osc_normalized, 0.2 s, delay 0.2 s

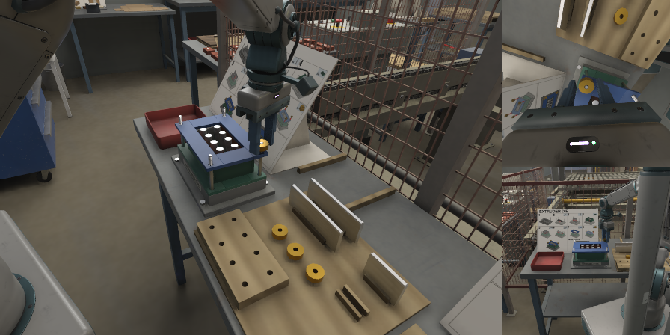R 567 -87 119, 0 0 -100, -100 -5 0, 39. Base. Camera 143 -403 427, 64 51 -57, 64 -76 3

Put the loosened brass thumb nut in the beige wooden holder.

[0.000, 0.000, 0.000, 0.003, -0.003, -0.702, 0.30, 0.000, 0.000, 0.000]
